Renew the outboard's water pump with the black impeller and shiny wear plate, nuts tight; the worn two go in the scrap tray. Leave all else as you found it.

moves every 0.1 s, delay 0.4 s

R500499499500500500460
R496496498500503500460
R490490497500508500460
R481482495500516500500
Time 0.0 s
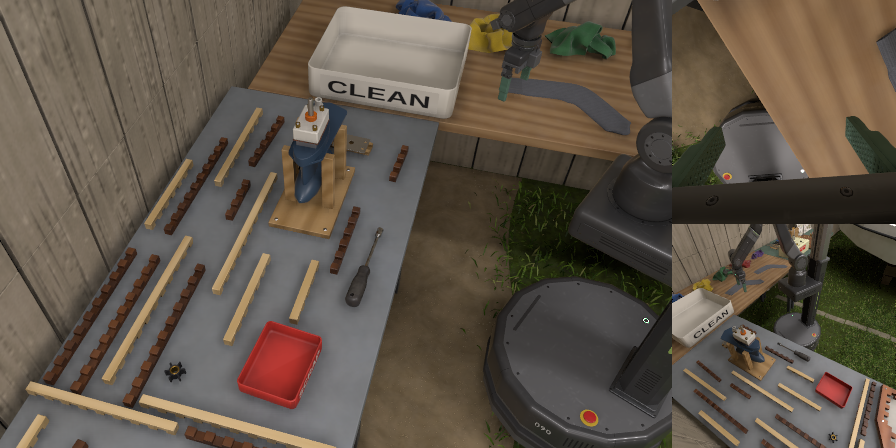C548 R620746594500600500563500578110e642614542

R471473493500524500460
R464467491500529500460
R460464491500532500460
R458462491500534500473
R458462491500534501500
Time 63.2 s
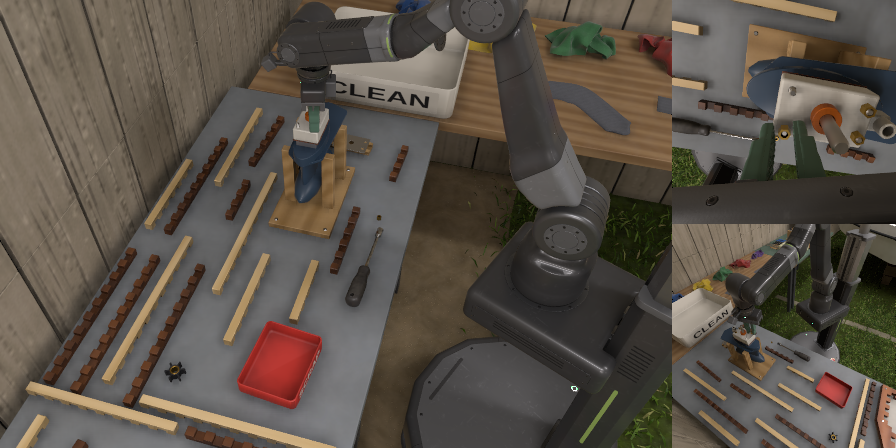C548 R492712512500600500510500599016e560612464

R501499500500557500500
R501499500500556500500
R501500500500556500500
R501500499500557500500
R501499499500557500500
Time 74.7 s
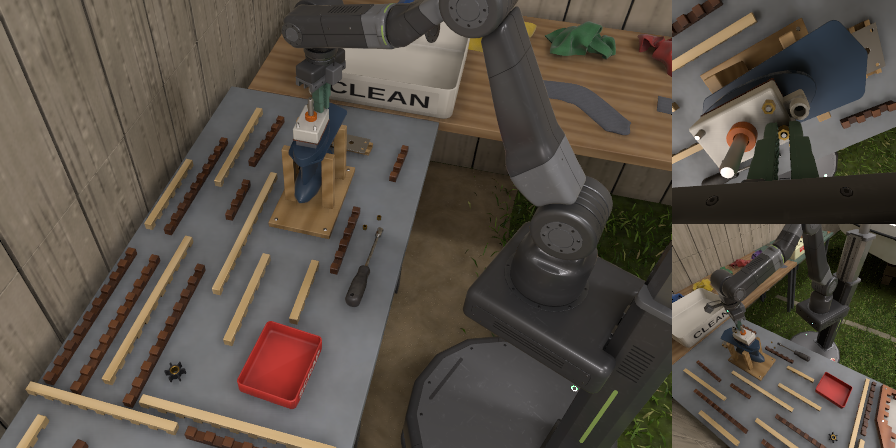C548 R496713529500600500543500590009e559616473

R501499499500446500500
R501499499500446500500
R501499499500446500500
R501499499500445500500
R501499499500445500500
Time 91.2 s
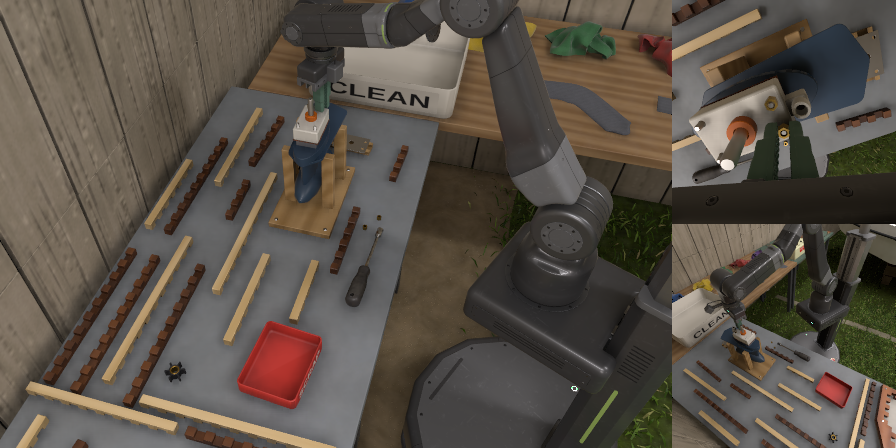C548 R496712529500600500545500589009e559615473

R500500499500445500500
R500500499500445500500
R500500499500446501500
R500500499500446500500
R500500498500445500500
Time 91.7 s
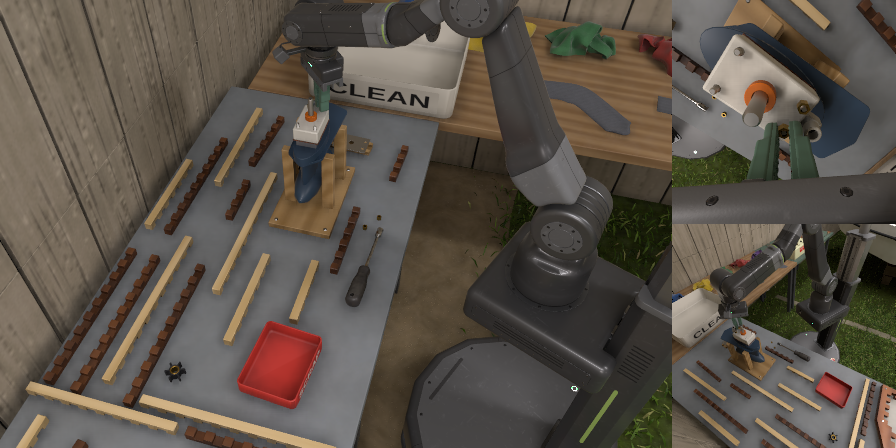C548 R496712529500600500445500584009e559615473

R500500498499445500500
R501500498499445500500
R501500498500446500500
R501500498500450500510
R501500498499468500504
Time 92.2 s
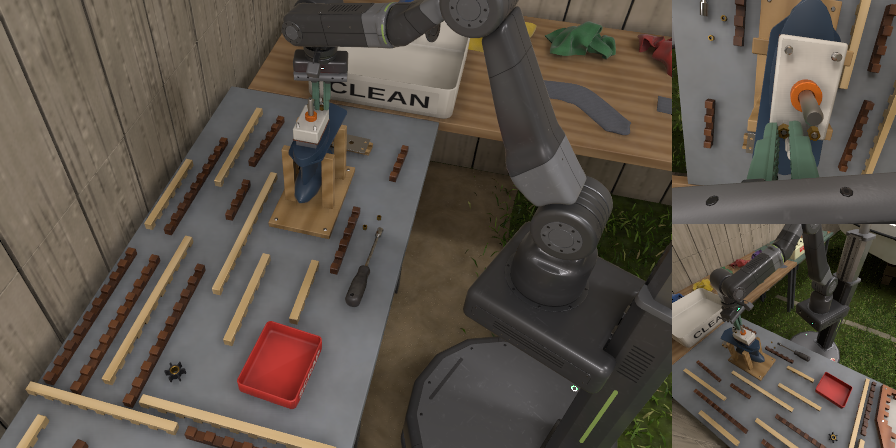C548 R496712529500600500401500484009e559616473

hold
hold
hold
R501499500
R501498500500504500503
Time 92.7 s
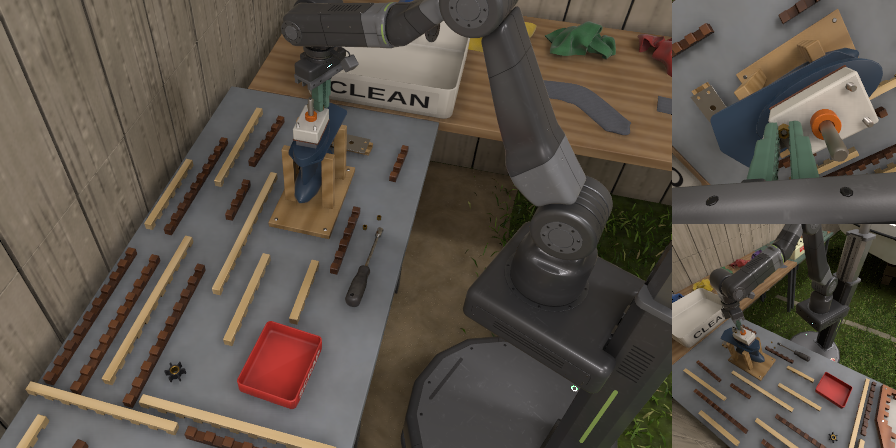C548 R496712529500600500435500424012e559616473

R501495500500522500500
R501492499500541500500
R501493499500549500500
R501496500501551500500
R501498500501551500500
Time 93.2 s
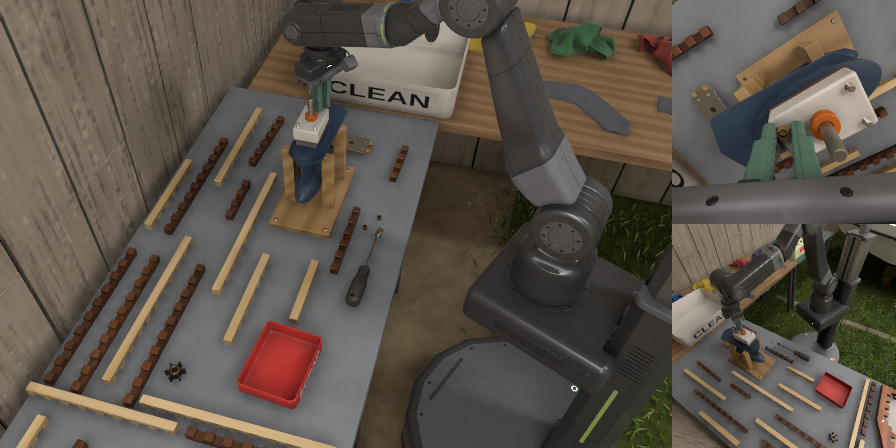C548 R496712529501600500429500429013e559616473

R500499499500551500500
R500499499500551500500
R501499500500551500500
R501499500500551500500
R501499500500551500500
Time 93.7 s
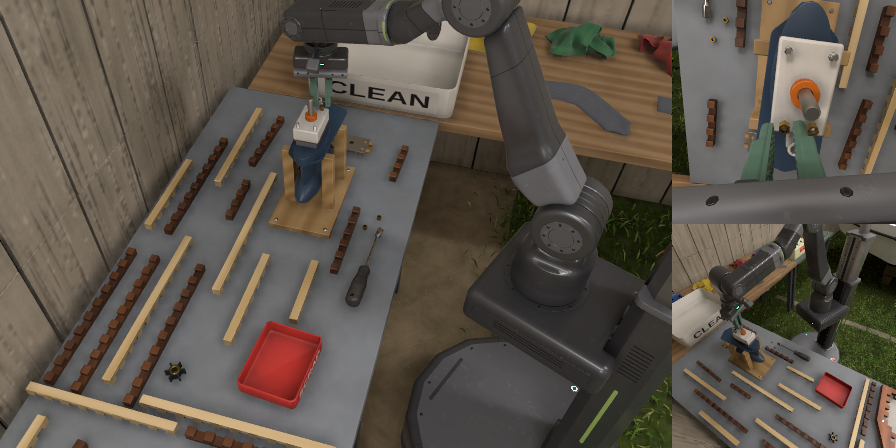C548 R496710529500600500403500525016e560615472

R501500499500551500500
R501500499500551500500
R501499500500551500500
R501499500500551500500
R501500499500551500500
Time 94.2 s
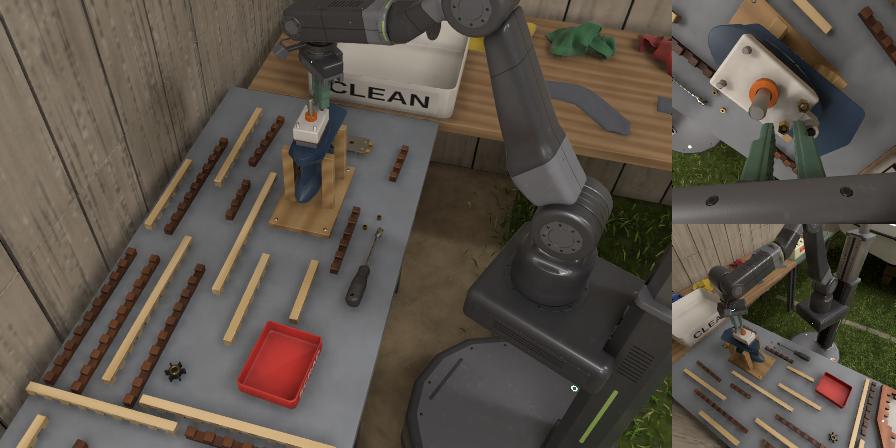C548 R496710529500600500458500591016e560615472

R501502499500548500500
R501504500500530500500
R501506500500510500484
R501505500
hold
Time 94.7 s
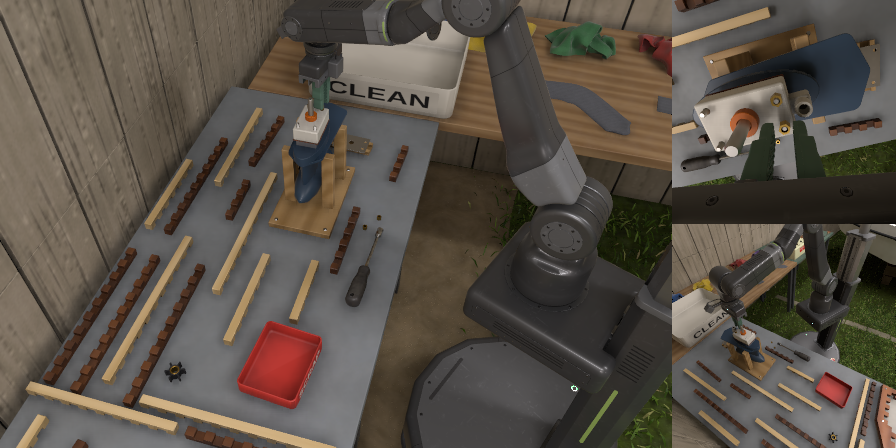C548 R496710529500600500558500581016e559615472

R501499499
hold
hold
hold
hold
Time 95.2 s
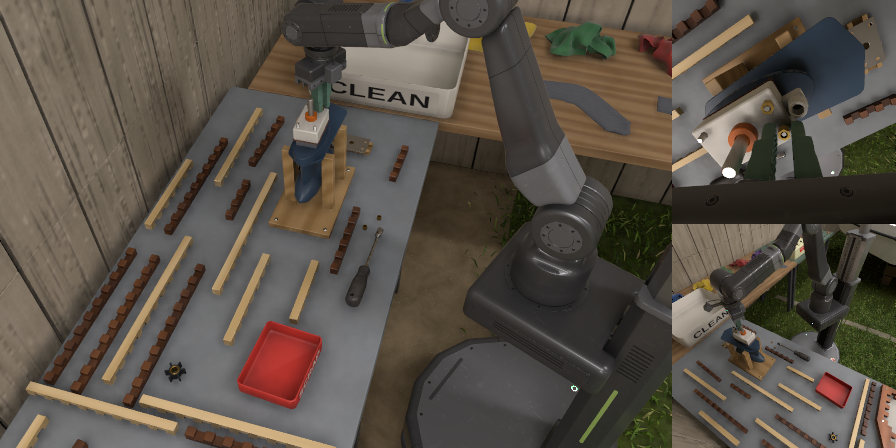C548 R496712529500600500565500576009e559615473

R501499499500478500500
R501499499500456500500
R501499499500450500500
R501499499500449500500
R501499499500449500500
R501499499500449500500
R501499499500449500500
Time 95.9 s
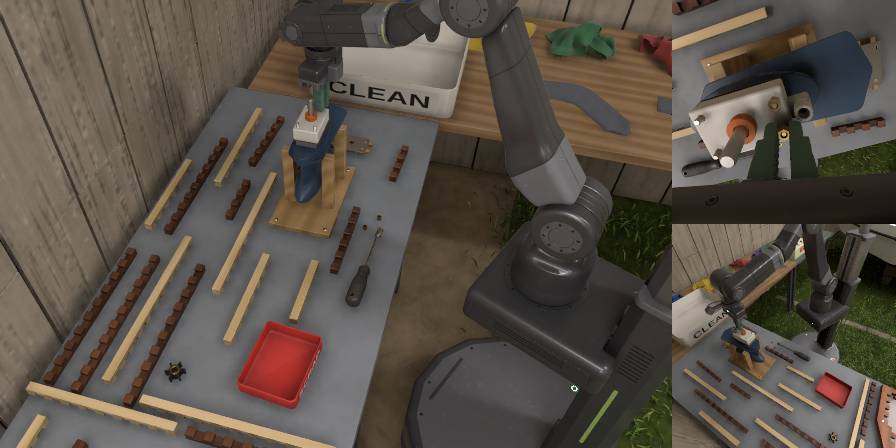C548 R496712529500600500537500593009e559615473

R501499499500449500500
R501499499500449500500
R501499499500449500500
R501499499500449500500
R501499499500449500500
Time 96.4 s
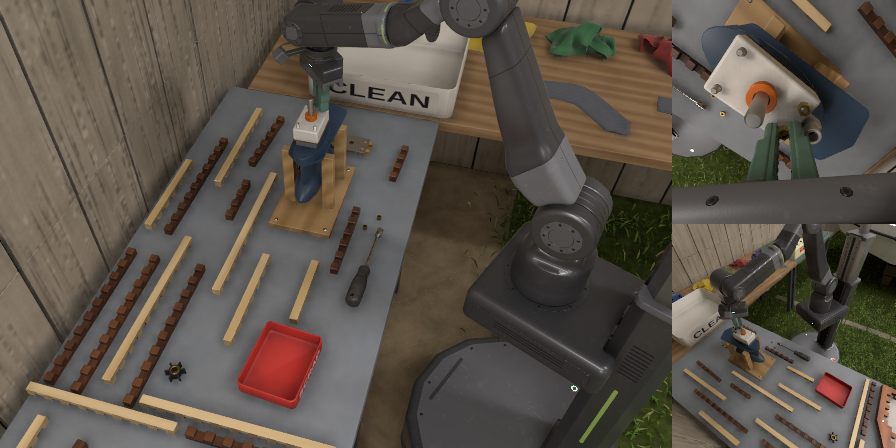C548 R496712529500600500436500577009e559615473

R501499500499449500500
R501499500499449500500
R501499500500449500500
R501499499500452500510
R500499499500470500504
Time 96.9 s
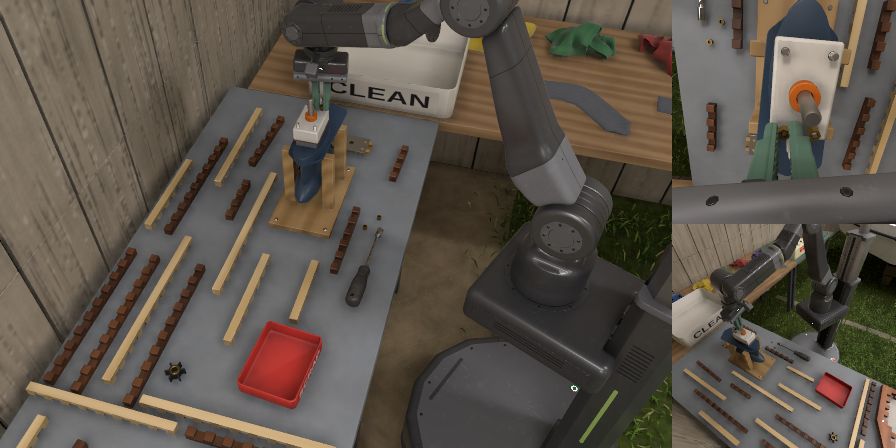C548 R496712529500600500400500499009e559615473

hold
hold
hold
R501499500
R501498500500503501503
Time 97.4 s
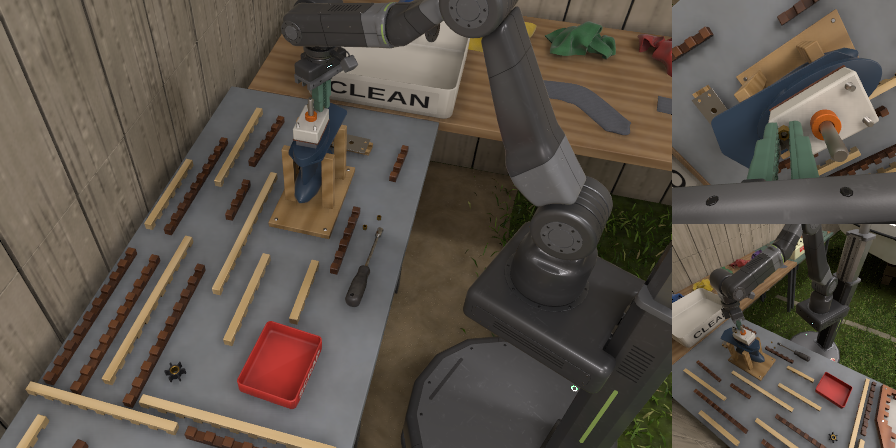C548 R496712529501600500434500425009e559616473

R501495500500521501500
R501493499500541500500
R501494499500550500500
R501496500500551500500
R501497500500551500500
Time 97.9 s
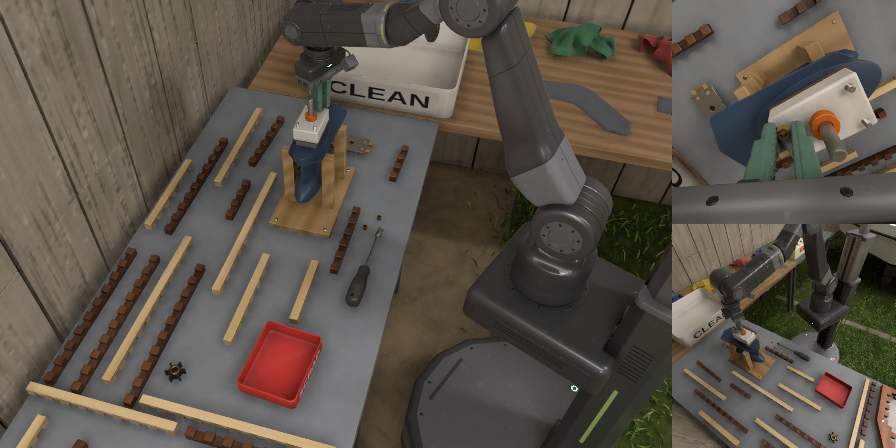C548 R496712529500600500430500429013e559615473

R501498500500551500500
R501499499500551500500
R501500499500551500500
R501499500500551500500
R501499500500551500500
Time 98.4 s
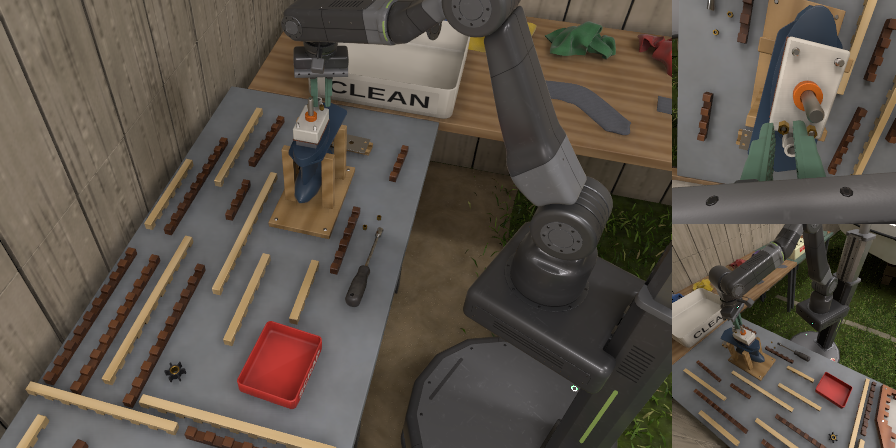C548 R496709529500600500401500515016e560615472

R501499500500551500500
R501499499500551500500
R501499499500551500500
R501500499500551500500
R501501500500552500500
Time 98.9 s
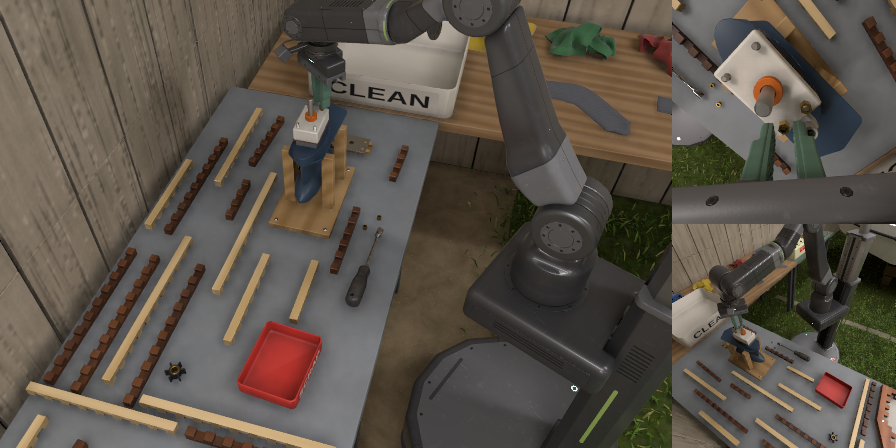C548 R496710529500600500457500590016e560615472

R500502500500548500500
R501504500500529500500
R501506499500510500484
R501504499
hold
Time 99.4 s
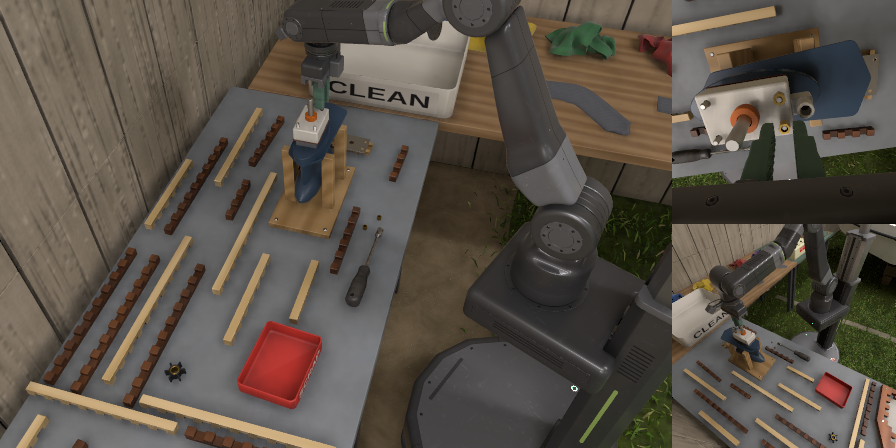C548 R496710529500600500552500586016e559615472

hold
hold
hold
hold
hold
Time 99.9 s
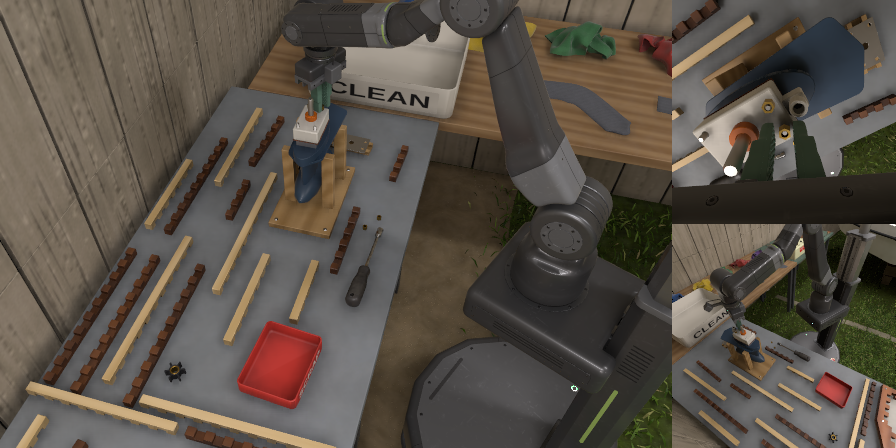C548 R496712529500600500565500576011e559615473

R501500499500478500500
R501500499500456500500
R501500499500450500500
R501500499500449500500
R501500499500449500500
R501500499500449500500
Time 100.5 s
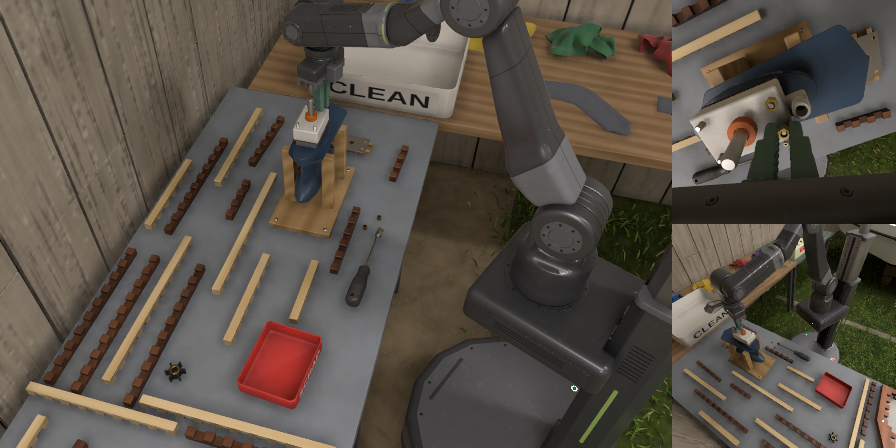C548 R496712529500600500537500593009e559615473

R501500499500449500500
R501500499500449500500
R501500499500449500500
R501500499500449500500
R501500499500449500500
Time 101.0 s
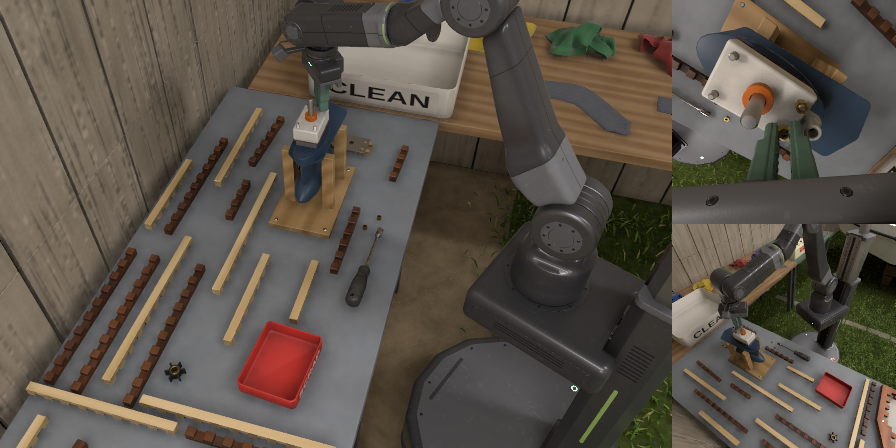C548 R496712529500600500452500588009e559615473

R501500499500449500500
R501500499500449500500
R501500499500449500500
R501500499500449500500
R501500499500452500510
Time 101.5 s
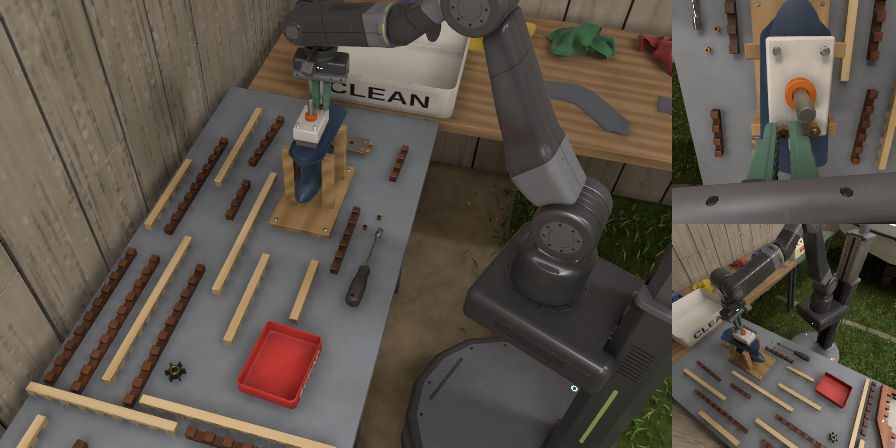C548 R496712529500600500400500509009e559615473

R501500499500470500504
hold
hold
hold
R500499500500500500500
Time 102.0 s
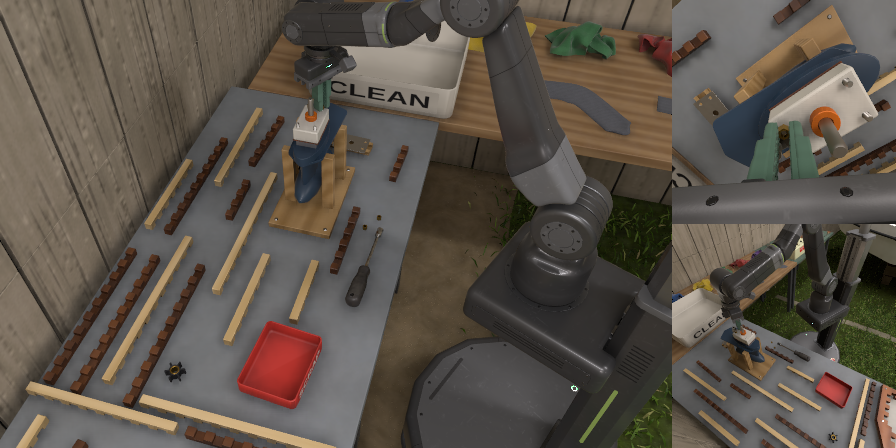C548 R496712529500600500434500425009e559615473

R501498500500504500503
R501495500500522500500
R501492500500541500500
R501493499500549500500
R501496499500551500500
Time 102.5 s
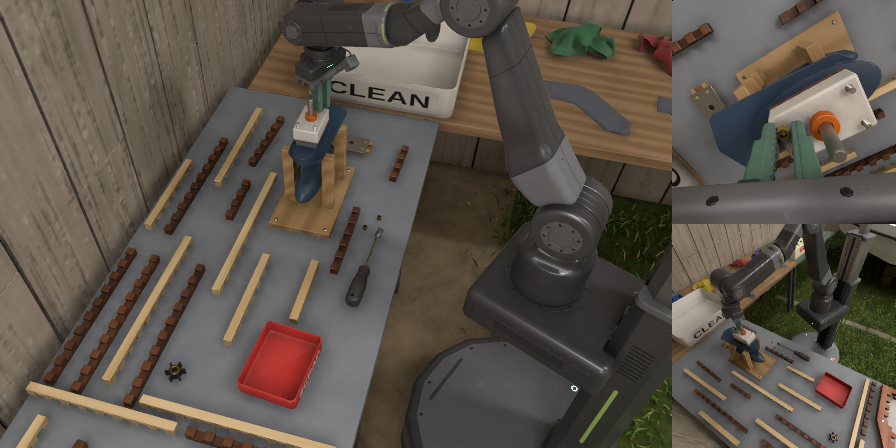C548 R496712529500600500434500425013e559615473

R500498500500551500500
R500498500500551500500
R501499500500551500500
R501499499500551500500
R501499499500551500500
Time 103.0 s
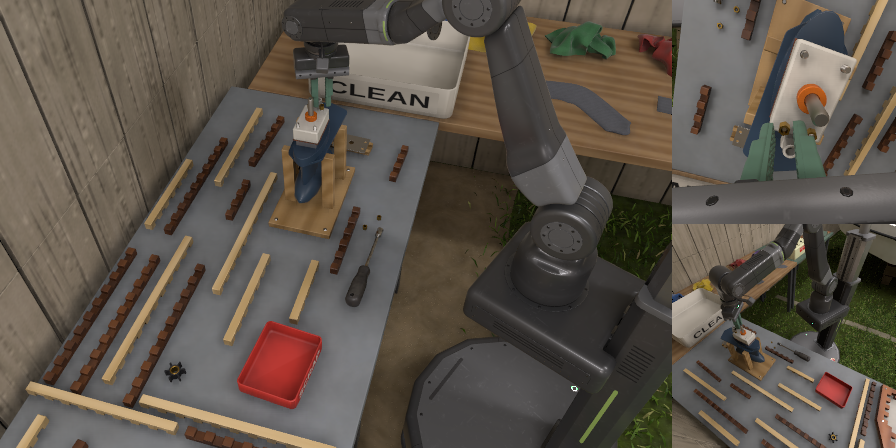C548 R496710529500600499400500496016e560615472

R501499500500551500500
R501500500500551500500
R501500500500551500500
R501499499500551500500
R501499499500551500500
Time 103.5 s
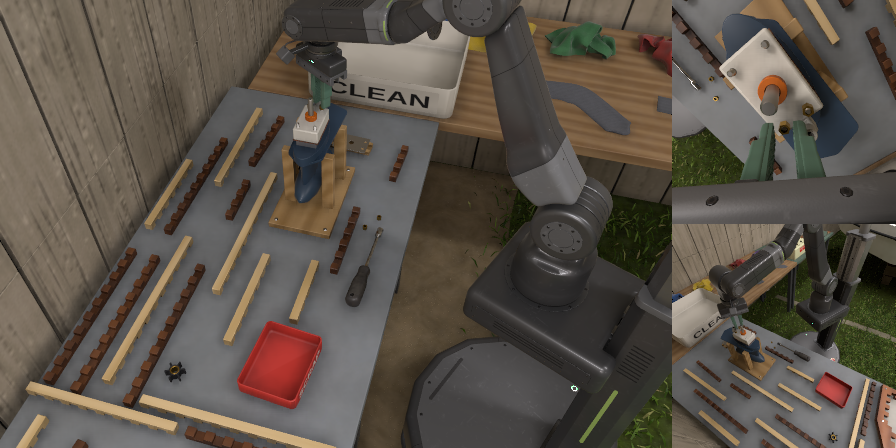C548 R496709529499600500441500580016e560615472

R501500499500551500500
R501502500500548500500
R501505500500530500500
R501506500500510500484
R501504499
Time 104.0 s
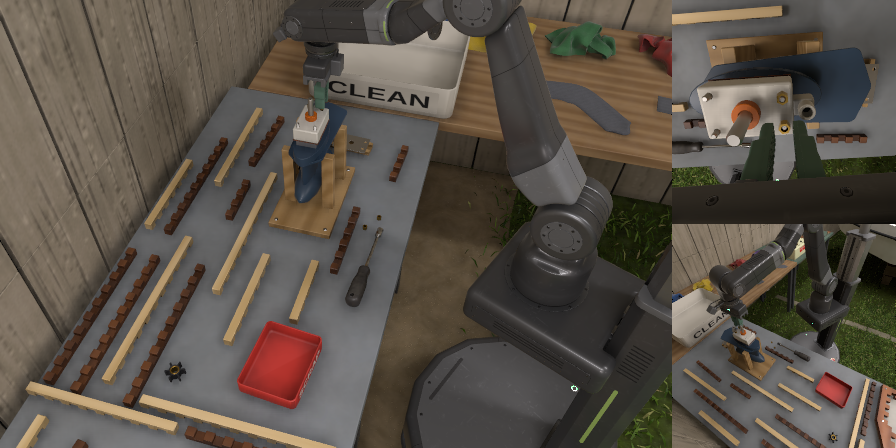C548 R496709529500600500543500590016e560615472

hold
hold
hold
hold
hold
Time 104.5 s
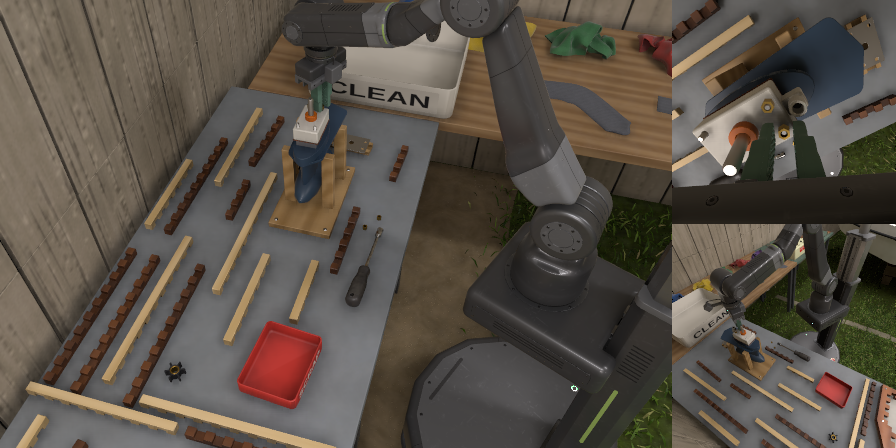C548 R496712529500600500565500576009e559615472

hold
R501499499500477500500
R501499499500454500500
R500499499500447500500
R500499499500447500500
R500499499500447500500
R501499499500446500500
R501499499500446500500
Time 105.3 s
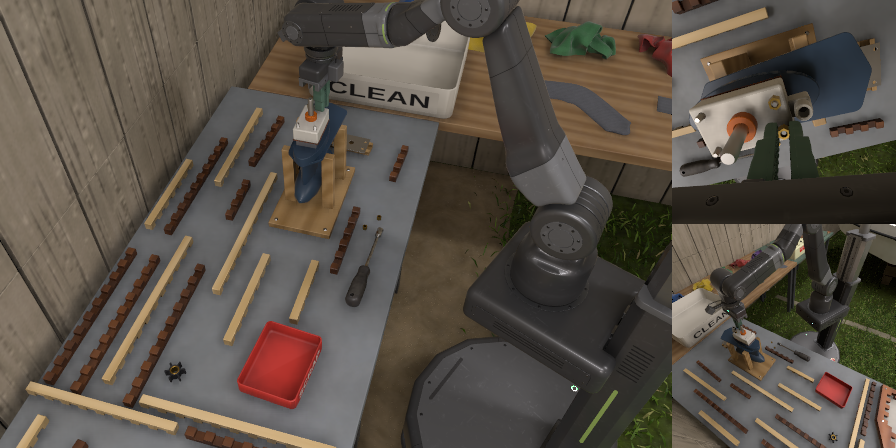C548 R496712529500600500535500593009e559615472

R501499499500446500500
R501499499500446500500
R501499499500447500500
R501499499500447500500
R501499499500446500500
